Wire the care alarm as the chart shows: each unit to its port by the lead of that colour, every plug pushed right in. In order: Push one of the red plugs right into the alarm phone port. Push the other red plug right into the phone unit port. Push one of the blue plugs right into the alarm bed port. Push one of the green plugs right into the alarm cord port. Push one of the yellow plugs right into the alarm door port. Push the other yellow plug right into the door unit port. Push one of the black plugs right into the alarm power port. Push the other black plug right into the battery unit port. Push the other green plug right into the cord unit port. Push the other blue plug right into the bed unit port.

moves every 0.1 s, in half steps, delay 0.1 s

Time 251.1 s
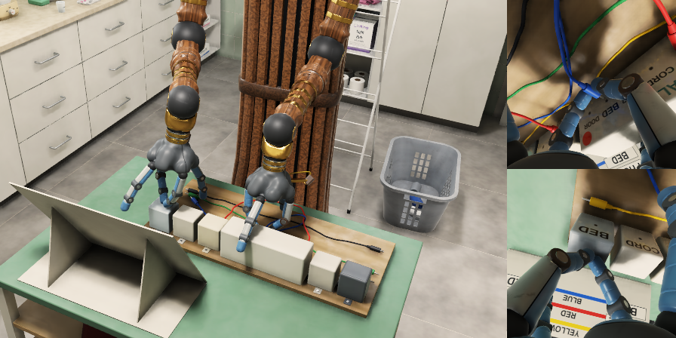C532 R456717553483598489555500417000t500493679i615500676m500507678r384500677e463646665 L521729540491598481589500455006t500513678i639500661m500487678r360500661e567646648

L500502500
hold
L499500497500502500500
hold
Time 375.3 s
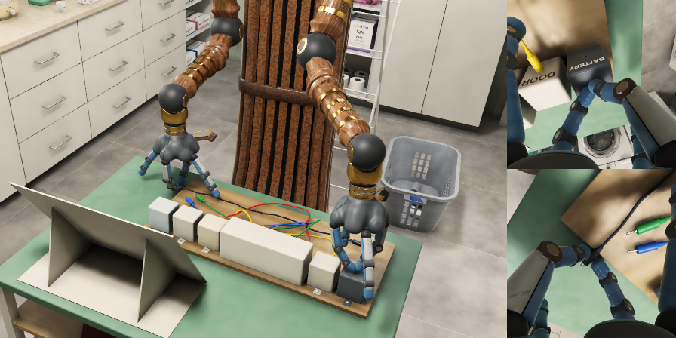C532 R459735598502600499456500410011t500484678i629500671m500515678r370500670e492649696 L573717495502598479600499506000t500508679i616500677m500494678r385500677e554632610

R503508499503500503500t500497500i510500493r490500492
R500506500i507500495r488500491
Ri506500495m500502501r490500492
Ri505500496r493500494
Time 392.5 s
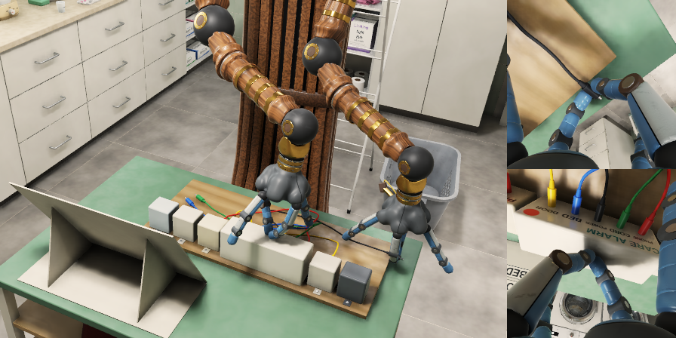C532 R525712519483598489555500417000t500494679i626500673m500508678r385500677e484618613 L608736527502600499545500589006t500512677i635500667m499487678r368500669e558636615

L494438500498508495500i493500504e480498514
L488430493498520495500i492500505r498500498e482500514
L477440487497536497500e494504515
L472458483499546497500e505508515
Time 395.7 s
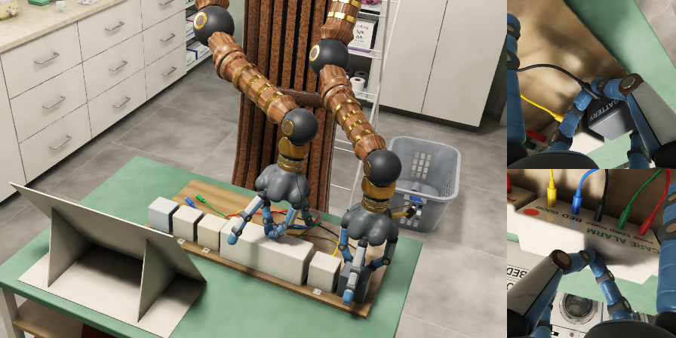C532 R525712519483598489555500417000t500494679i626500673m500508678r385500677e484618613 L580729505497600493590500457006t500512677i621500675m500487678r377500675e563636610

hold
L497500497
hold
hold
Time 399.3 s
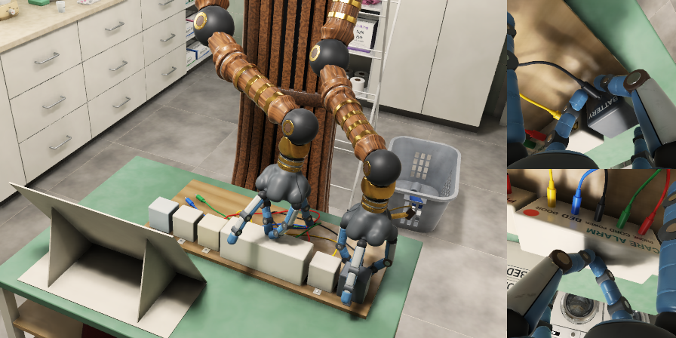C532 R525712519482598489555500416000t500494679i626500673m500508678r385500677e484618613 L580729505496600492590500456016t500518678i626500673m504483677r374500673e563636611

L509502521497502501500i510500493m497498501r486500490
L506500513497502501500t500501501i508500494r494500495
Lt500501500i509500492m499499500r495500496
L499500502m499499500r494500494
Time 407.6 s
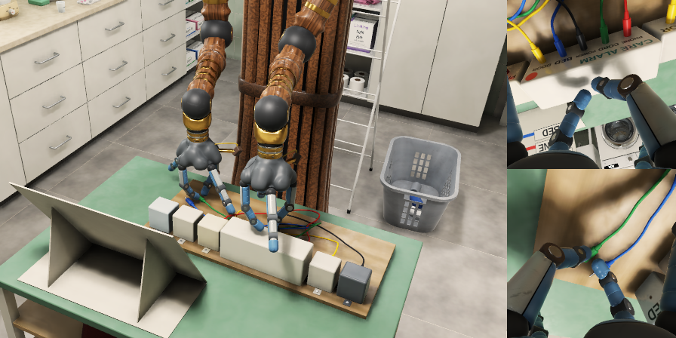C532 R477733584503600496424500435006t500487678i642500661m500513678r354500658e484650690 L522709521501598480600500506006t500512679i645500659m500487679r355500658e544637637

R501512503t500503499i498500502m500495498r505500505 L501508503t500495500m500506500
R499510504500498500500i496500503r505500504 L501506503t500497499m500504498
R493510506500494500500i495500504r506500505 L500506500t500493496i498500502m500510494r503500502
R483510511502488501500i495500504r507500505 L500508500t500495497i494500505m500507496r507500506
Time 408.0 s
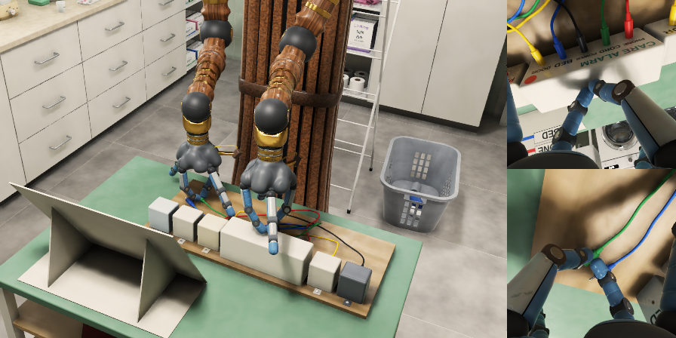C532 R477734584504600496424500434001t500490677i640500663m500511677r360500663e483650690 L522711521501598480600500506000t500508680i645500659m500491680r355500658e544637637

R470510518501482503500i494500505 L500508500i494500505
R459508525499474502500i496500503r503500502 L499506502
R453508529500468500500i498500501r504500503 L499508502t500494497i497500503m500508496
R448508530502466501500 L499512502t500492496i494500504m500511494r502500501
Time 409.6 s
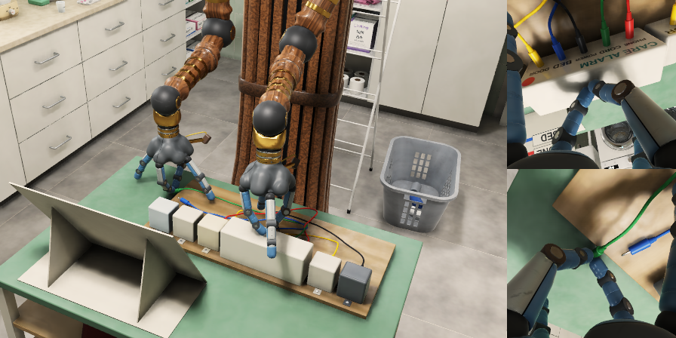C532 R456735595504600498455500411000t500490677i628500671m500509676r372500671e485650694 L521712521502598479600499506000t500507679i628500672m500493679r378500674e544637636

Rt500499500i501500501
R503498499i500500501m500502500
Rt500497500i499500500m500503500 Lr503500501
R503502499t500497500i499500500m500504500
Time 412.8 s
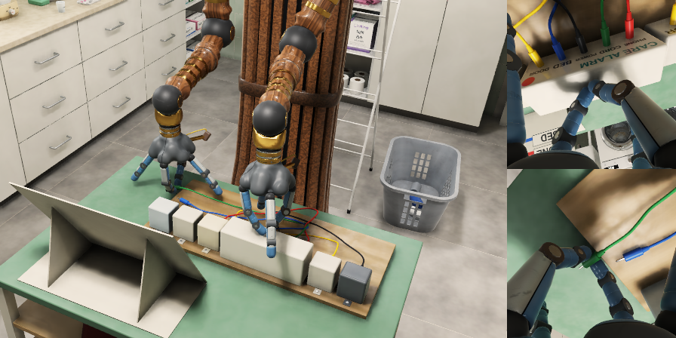C532 R458733595504600498469500405007t500486678i636500665m498513678r368500669e484650694 L521712521502598479600499506000t500507679i629500671m500493679r385500677e544637636

R509432486503486514500t500516490i492500505m502478486r506500503
R520438475504470512500t500518489i492500505m502475483r507500504
R525454467505458510500t500521486i492500505m502471479r508500504
R527468463504454508500t500523484i491500505m501468476r507500504
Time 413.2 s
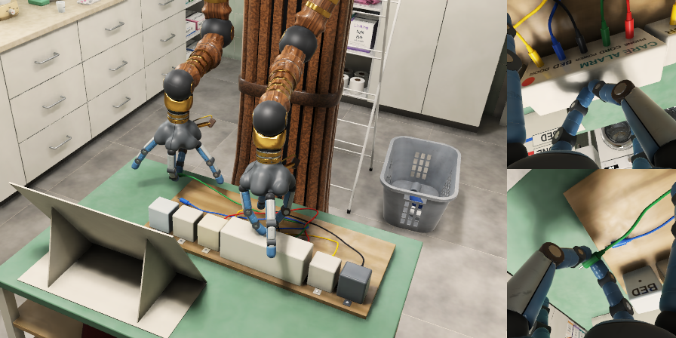C532 R460720591495600500485499401006t500487678i627500672m499513678r375500673e484650693 L521712521502598479600500506000t500507679i629500671m500493679r385500677e544636636

R525478462500452504500t500526482m501464472r506500503
R526486465499452502500t500526481i495500502m502463470r505500502
R527490463499454502500i496500501
R527490463499454502500i497500501r503500501
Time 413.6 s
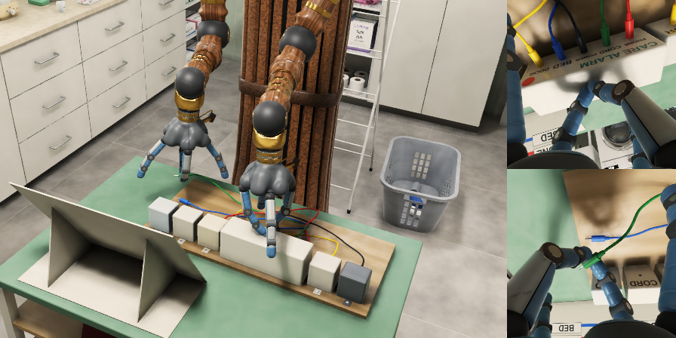C532 R466716583491600498521500402005t500487678i618500676m498512678r383500676e481650688 L521712521502598479600499506000t500507679i629500671m500493679r385500677e544637636

R526490465499454502500
R526490465497454501500
R526490465497454501500
R527490463497454501500
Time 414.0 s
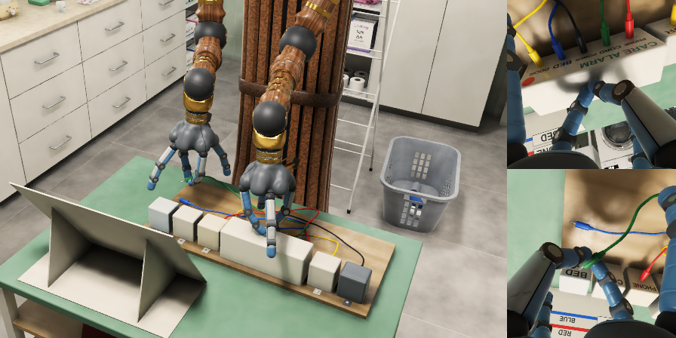C532 R471714575491599494554500416005t500487678i616500677m498513678r384500677e479650683 L521712521502598479600499506000t500507679i629500671m500493679r385500677e544637636

R525494462497454501500
R523500462497452501500
R522514464497456501500
R520538465497460501500
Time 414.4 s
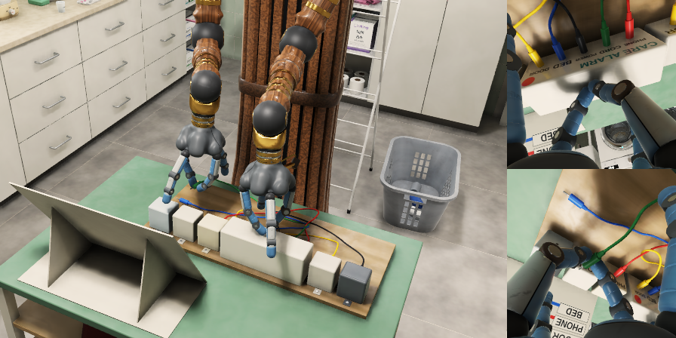C532 R477713566493599490580500441005t500487678i616500677m498513678r384500677e477649677 L521712521502598479600499506000t500507679i629500671m500493679r385500677e544637636

R511556470497470501500
R503560482
R497550490
R498536495
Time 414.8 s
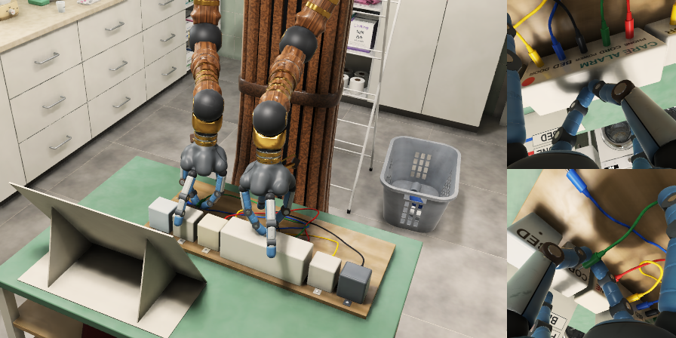C532 R479725560494599488590500455005t500487678i616500677m498513678r384500677e475648672 L521712521502598479600500506000t500507679i629500671m500493679r385500677e544637636

R498522499
R500508500498500499500t500524484i499500501m502465473
Rt500519488i497500502m502472480r503500501
Rt500513492i494500502m502480487r505500502
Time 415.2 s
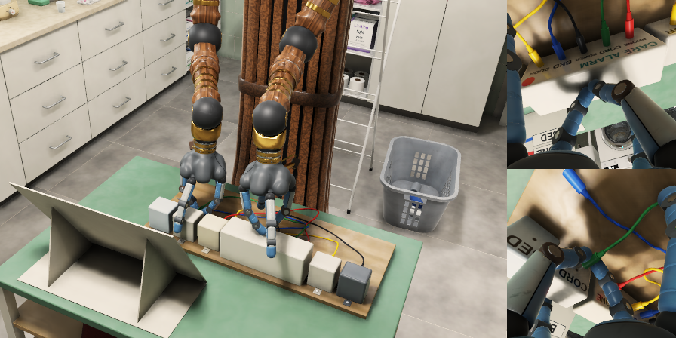C532 R478728560494599488589500455005t500487678i616500677m498513678r385500677e475648672 L521712521502598479600499506000t500507679i629500671m500493679r385500677e544637637

Rt500512493i497500501m502482489r503500501
Ri500500499r499500500
R500502500i503500499
R498504499502494501500
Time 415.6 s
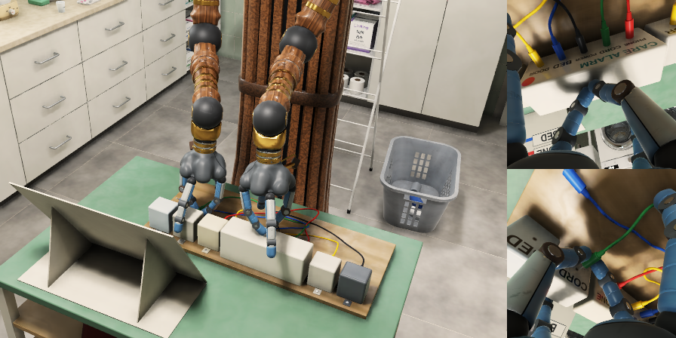C532 R478728560494599487589499455007t500487678i612500678m499513678r387500678e475648672 L521712521502598479600500506000t500507679i629500671m500493679r385500677e544637636

R499506497503490499500
R500504496503494499500
Ri501500500m501481488r499500499
R498498495502500501500
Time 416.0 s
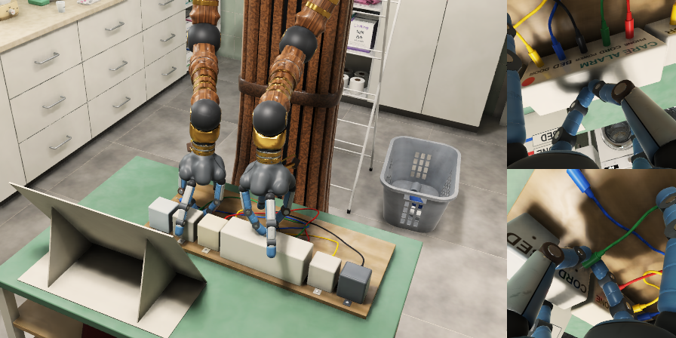C532 R478729559495599489591500459007t500487678i614500678m499513678r386500678e474648670 L521712521502598479600500506000t500507679i629500671m500493679r385500677e544637636

R496498492
R497500490
R496500492501500498500
R498500495
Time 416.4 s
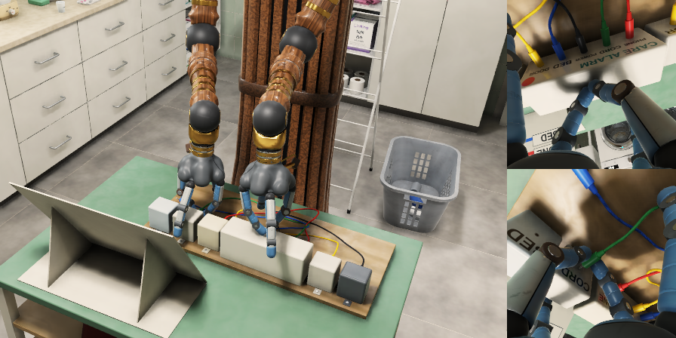C532 R477729558495599490591500459007t500486678i615500678m498513678r385500677e474647668 L521712521502598479600500506000t500507679i629500671m500493679r385500677e544637636

Rt500514492m502479487
Rt500517489i500500499m502475483
Rt500520487m502471480
R500500496t500524483m501466474
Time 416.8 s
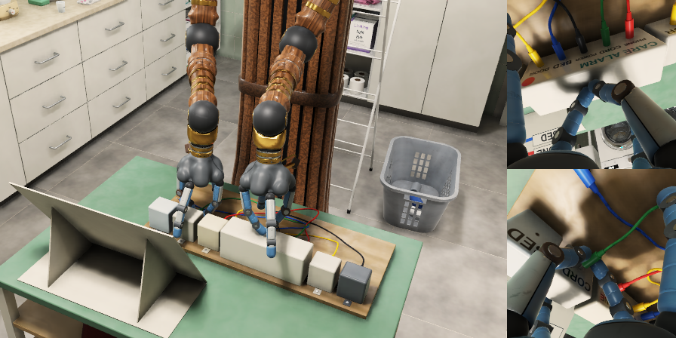C532 R477729558496599490591500459006t500487678i615500677m499513678r385500677e473647668 L521712521502598479600500506000t500507679i629500671m500493679r385500677e544637636

R497500490t500526481m501463470e487496489
R495498485t500527481m501461469
R492498482t500527481m502462469
R494498483
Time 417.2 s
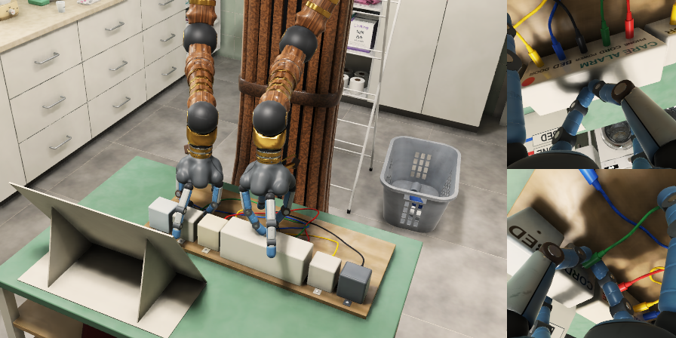C532 R477730556496599490591500459005t500487678i615500677m499512678r385500677e472647666 L521712521502598479600500506000t500507679i629500671m500493679r385500677e544636636

R494498483
R493498480
R491496479
R493496480
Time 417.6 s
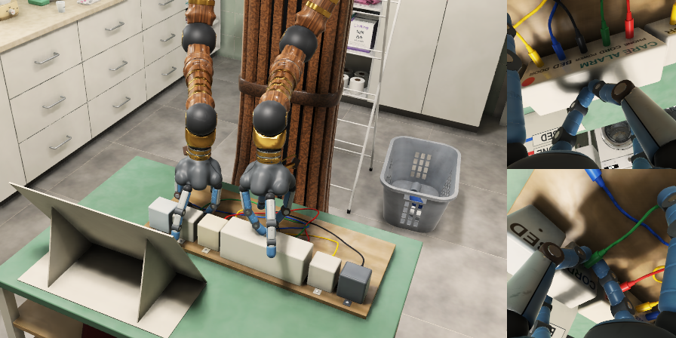C532 R476730555496599491591500459004t500487678i615500677m503511677r385500677e471646664 L521712521502598479600500506000t500507679i629500671m500493679r385500677e544636636

R493494480
hold
R496494488
R498494493
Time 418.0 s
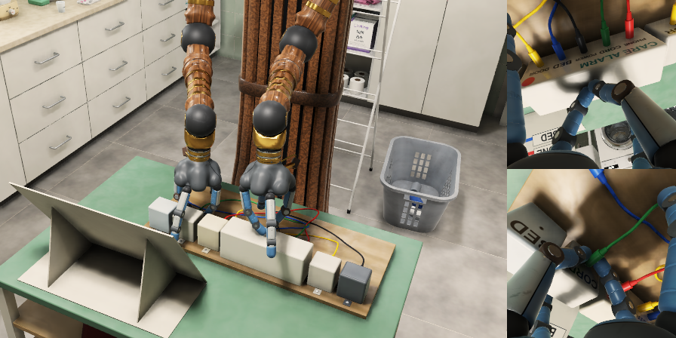C532 R476730554496600491591500459003t500487678i615500677m505510676r385500677e470646663 L521712521502598479600500506000t500507679i629500671m500493679r385500677e544636636

R499494497
R501494503
R501494503
hold
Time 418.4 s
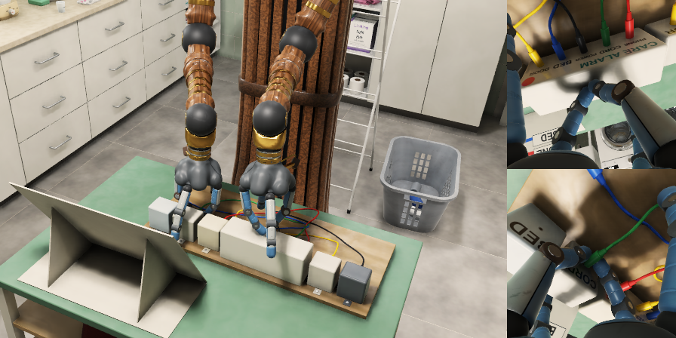C532 R476730555496599490591500459004t500486678i615500677m504510676r385500677e471646665 L521712521502598479600499506000t500507679i629500671m500493679r385500677e544636636

hold
R502500501500500500500
hold
hold
R500498500
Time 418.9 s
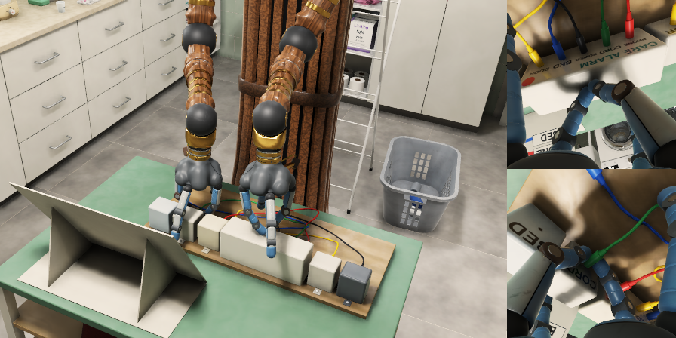C532 R476730555496599490591500459003t500487678i615500677m504510676r385500677e471646665 L521712521502598479600499506000t500507679i629500671m500493679r385500677e544636636

R500500500
hold
hold
Lt500494496m500509495
Rt500527481i501500500m496466473r499500500
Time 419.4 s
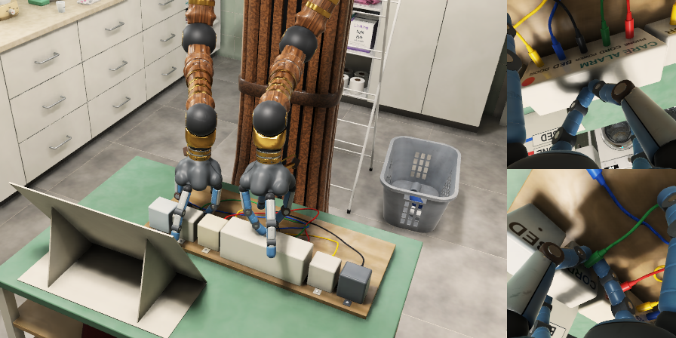C532 R476730555496599490591500459003t500487678i615500677m504510676r385500677e471646665 L521712521502598479600500506000t500507679i629500671m500493679r385500677e544636637

Rt500519487i509500496m496476483r491500496 Lt500493496
Rt500504496i520500489m496496496r480500489 Lm500510495
Rt500494500i523500486m496509502r474500483
Rt500493501i519500487m496511503r481500487
Rt500493502i513500490m497511504r488500491
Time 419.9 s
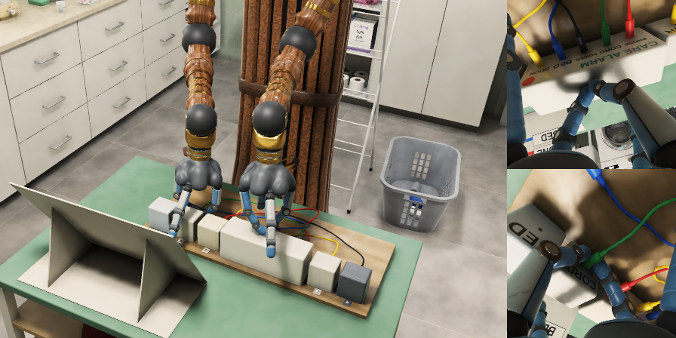C532 R476730555496599490591500459011t500484678i636500665m501514676r363500664e471646665 L521712521502598479600500506000t500508679i629500671m500494679r385500677e544637637

R501498503t500497501m499505502r494500495
R505496508
R507492515499502502500t500501500m501499500
R511494523499504502500
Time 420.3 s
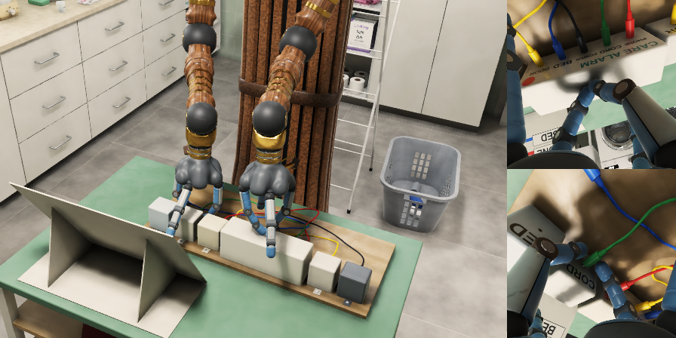C532 R477729556496599490591500459023t500479679i645500658m499521679r354500658e471647666 L521712521502598479600500506000t500508679i629500671m500494679r385500677e544636637

R512496524499504502500
R510496519499504502500
R507498515
R504500508500502500500
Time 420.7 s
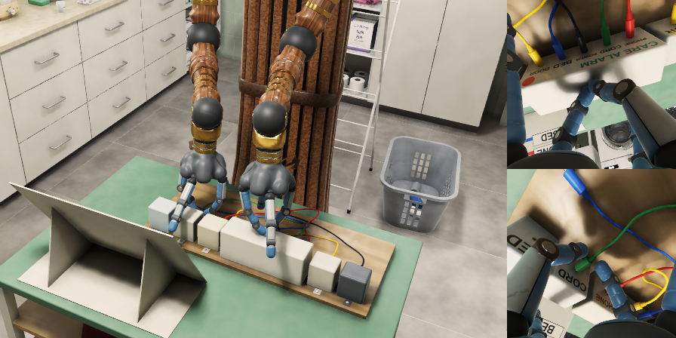C532 R479728561494599489590500456021t500480679i645500658m500521679r354500657e474648671 L521712521502598479600500506000t500508679i629500671m500494679r385500677e544636636

hold
hold
hold
R502502501
R502504501
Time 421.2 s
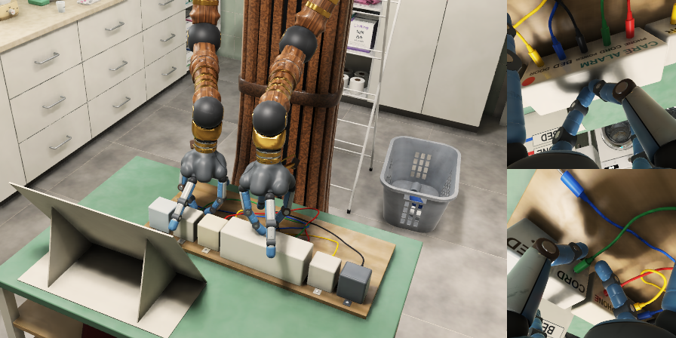C532 R479728561494599489590500456021t500480679i645500658m500521679r354500657e474648672 L521712521502598479600500506000t500508679i629500671m500494679r385500677e544636636

hold
hold
hold
R501500498501500498500t500505500m500494500
hold
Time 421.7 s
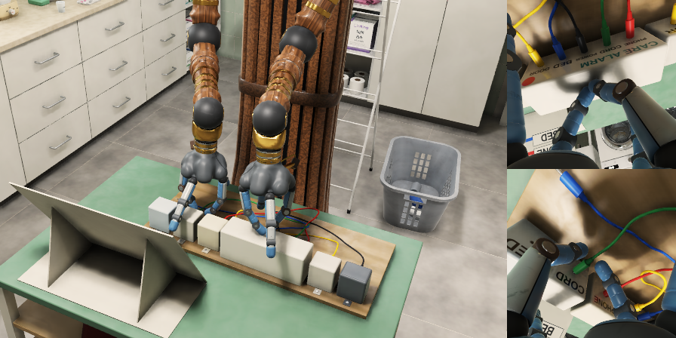C532 R479729561494599489590500456021t500480679i645500658m500521679r354500657e474648672 L521712521502598479600500506000t500508679i629500671m500494679r385500677e544636636

Rt500506500m500494500
Rt500506499m500494499
R500498500t500506500m500494500
Rt500505500m500494500
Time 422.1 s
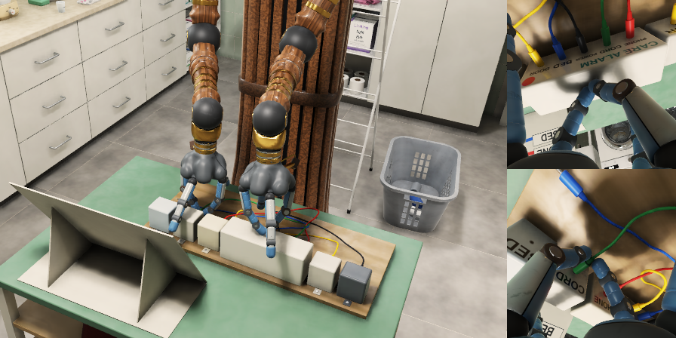C532 R479729561495599489590500456006t500487679i645500658m500513679r354500657e474648671 L521712521502598479600500506000t500508679i629500671m500494679r385500677e544636636

Rt500501499m500498499
Rt500507495i497500502m500488492r503500503
Rt500514490i492500506m500478485r507500506
Rt500521487i492500506m500471479r508500506
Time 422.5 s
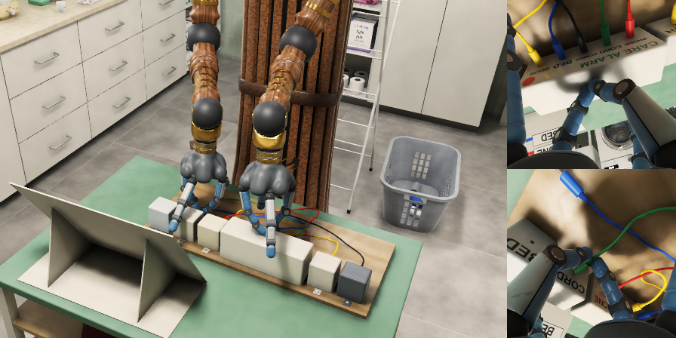C532 R479729561495599489590500456002t500489679i644500659m500511679r355500659e474648672 L521712521502598479600500506000t500508679i629500671m500494679r385500677e544636636

Ri492500506r508500506
Rt500520487i492500506m500471479r508500506
Rt500520487i492500505r508500505
Ri492500505m500470478r508500505
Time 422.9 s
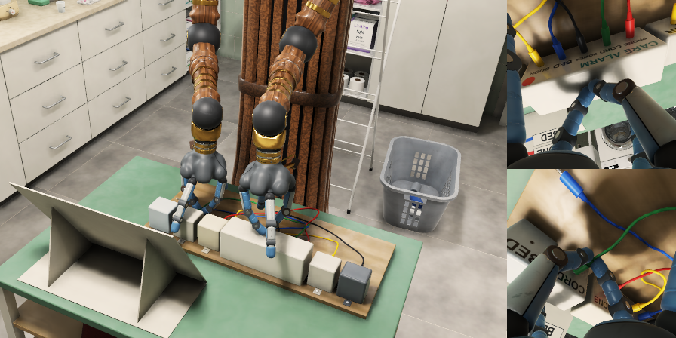C532 R479729561495599490590500456000t500491678i634500667m500510678r366500666e474648672 L521712521502598479600500506000t500508679i629500671m500494679r385500677e544636636

R501500498t500521486i492500505r508500505
Ri492500504m500469478r508500505
R501498498i492500504r508500505
Ri493500504r509500504
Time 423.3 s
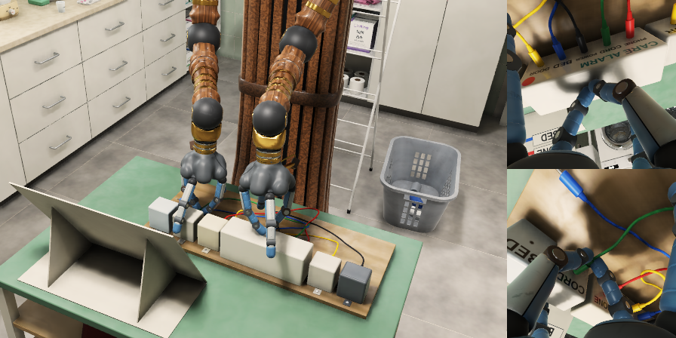C532 R479729561495599490590500456000t500491678i623500673m500510678r375500673e474648671 L521712521502598479600500506000t500508679i629500671m500494679r385500677e544636636

hold
Ri495500503r505500502
R500500496
hold
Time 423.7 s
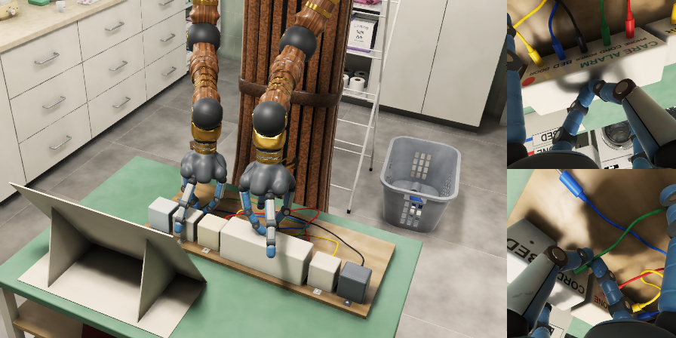C532 R479729561495599490590500456000t500491678i617500676m501510678r383500676e474648671 L521712521502598479600500506000t500508679i629500671m500494679r385500677e544636636

R498500493
R496502488
R496500483
R494498481
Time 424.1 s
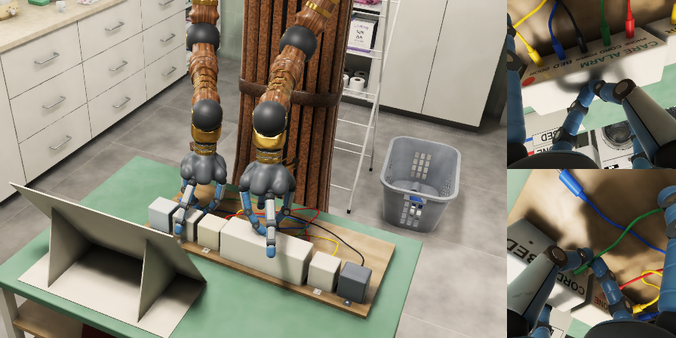C532 R479730561495599490590500455000t500490678i616500677m501509678r384500677e474648670 L521712521502598479600500506000t500508679i629500671m500494679r385500677e544636636

R493496478
R493498480
R493496480
hold
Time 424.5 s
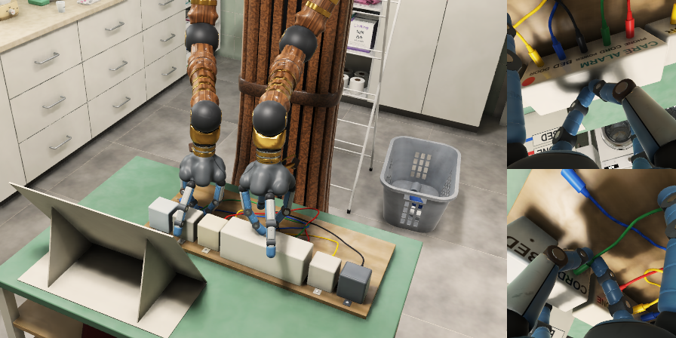C532 R478730559495599491589500455000t500490678i616500677m502508678r384500677e473647668 L521712521502598479600500506000t500508679i629500671m500494679r385500677e544636636

R494496481496500500500
hold
hold
R496494488
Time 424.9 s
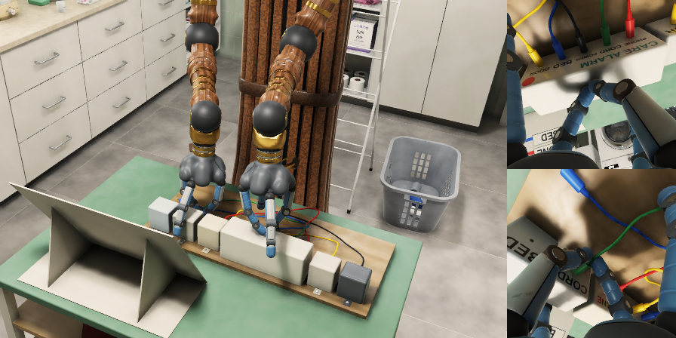C532 R478730559495599490589500455000t500490679i616500677m502508677r384500677e473647668 L521712521502598478600500506000t500508679i629500671m500494679r385500677e544636636

R498494493
R501496498
R502496501
hold
